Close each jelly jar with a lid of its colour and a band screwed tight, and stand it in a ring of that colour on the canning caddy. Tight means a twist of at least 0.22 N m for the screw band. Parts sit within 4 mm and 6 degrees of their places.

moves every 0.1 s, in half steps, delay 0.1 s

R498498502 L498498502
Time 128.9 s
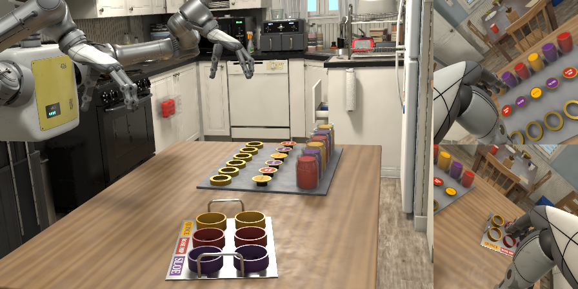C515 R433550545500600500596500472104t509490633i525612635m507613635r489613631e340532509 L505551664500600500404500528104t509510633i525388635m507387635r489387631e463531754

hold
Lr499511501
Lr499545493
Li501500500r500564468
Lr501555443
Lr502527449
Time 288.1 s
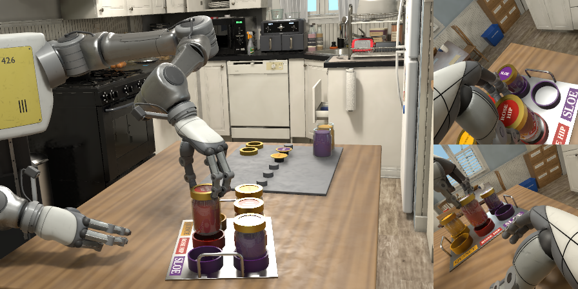C515 R436610503567547558566500425075t511505634i526597636m507597636r489544571e297587493 L487590500500600499423500564052t513483634i526415635m507414636r489453560e483519605

L500526504t502460488
L496524502t502460488
L496522502t502464490i497521496m500519494
L498516502t500483497i498509499m500509498
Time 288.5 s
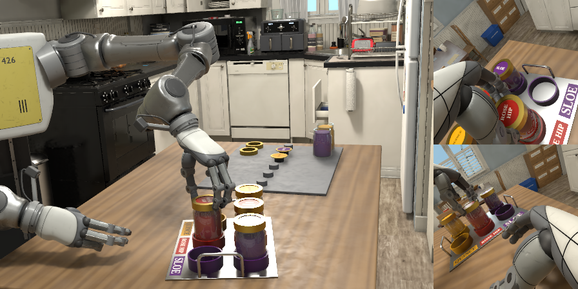C515 R436610503567547558566500425075t511505634i526597636m507597636r489544571e297587493 L487596501500600498423501564052t513483634i526415635m507414636r489453560e483523605

L498506502t500501500i500499500m500500501
Lm500499500
L496498502i500499500
Lt500499500i500499500m500499499
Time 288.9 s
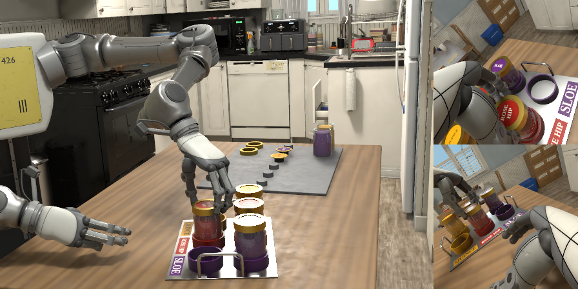C515 R436610503567547558566500425075t511505634i526597636m507597636r489544571e297587493 L487597501500600498423501564058t513486634i527412635m506412636r489453560e483524605

Lt500501500i500498500m500498500
Lt499505500i499494500m501494500r500501502
Lt499509500i499492500m501492500r500502505
Li499493500r500501506
Lt499503500i500497500m500497500r500501506
Li500501500m500501500r500501505e500518498
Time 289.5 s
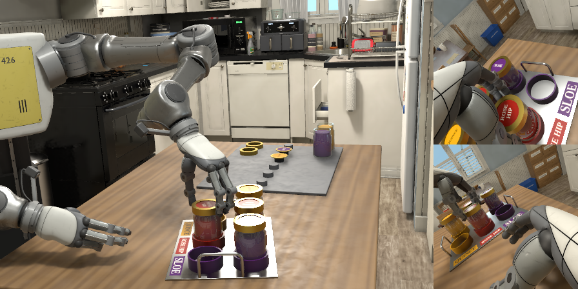C515 R436610503567547558566500425075t511505634i526597636m507597636r489544571e297587493 L487597501500600498423501564073t511493634i526404635m507405636r489455565e483524605

Re504500500 Lt500498500i500502500r500502504e500548502
Lr500501503e500574504
Lr500501502e496582504
Le492582502
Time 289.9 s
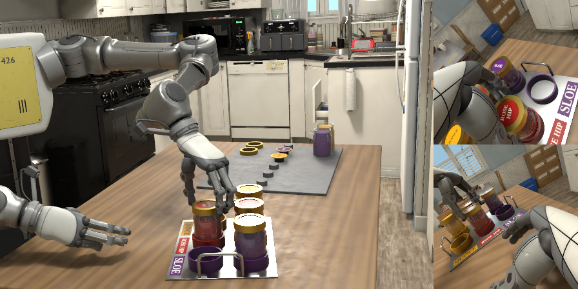C515 R436610503567547558566500425075t511505634i526597636m507597636r489544571e297587494 L487597501500600498423501564071t512492634i526406635m507406636r489456570e483537607

Le488580499
L498498500e482584495
Le476584491
Le470586489
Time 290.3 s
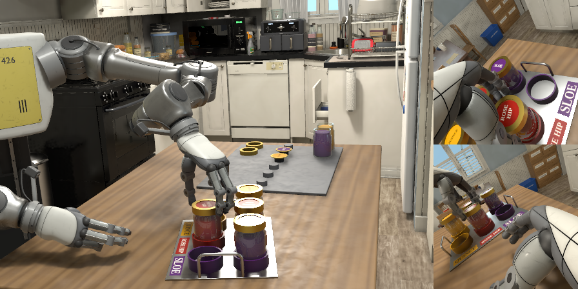C515 R436610503567547558566500425075t511505634i526597636m507597636r489544571e297587493 L487597501499600498423501564070t512492634i526406635m507406636r489457571e480554607

Le465584484
Le465572482
hold
hold
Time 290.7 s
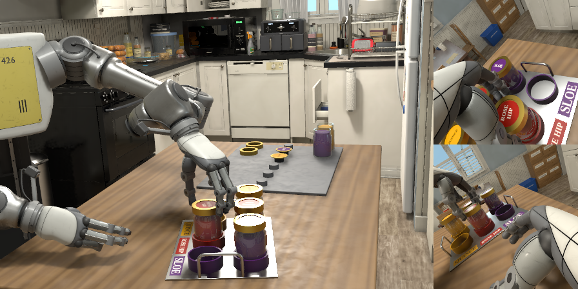C515 R436610503567547558566500425075t511505634i526597636m507597636r489544571e297587493 L487597501499600498423501564070t512492634i526406635m507406636r489457571e474568605

L498498502
hold
hold
L496474500
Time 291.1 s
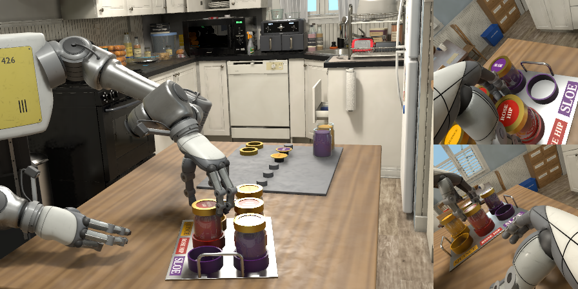C515 R436610503567547558566500425075t511505634i526597636m507597636r489544571e297587493 L487597501500600498423501564070t512492634i526406635m507406636r489457571e474568605

L498452504500498500500t500499500i500502500m500502500
L507452526500494500500i500501500m500501500
L516468553500490500500t501488500i499506500m500506499r500500499
L530484583500484500500t500499500i500501500m500501500r500500501
